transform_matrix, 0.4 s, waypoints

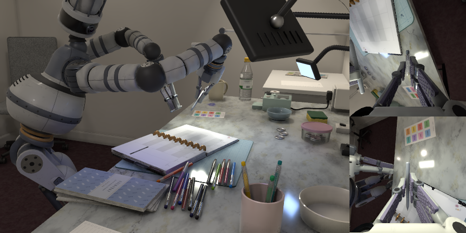R 456 -318 138, -2 53 -85, 69 -60 -40, 8. L 405 -212 79, 28 -35 -89, -25 87 -42, 10. Camera -156 -1405 432, 41 87 -29, 91 -42 0
right matrix: 0.721 0.692 -0.020 0.456 0.594 -0.604 0.532 -0.318 0.356 -0.395 -0.847 0.138; gripper: 0.008
left matrix: -0.925 -0.253 0.282 0.405 -0.345 0.871 -0.350 -0.212 -0.157 -0.421 -0.893 0.079; gripper: 0.010

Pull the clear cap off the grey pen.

right matrix: 0.433 0.901 -0.030 0.411 0.896 -0.426 0.124 -0.373 0.099 -0.080 -0.992 0.090; gripper: 0.000
left matrix: -0.907 -0.411 0.092 0.444 -0.421 0.887 -0.188 -0.186 -0.004 -0.210 -0.978 0.033; gripper: 0.000
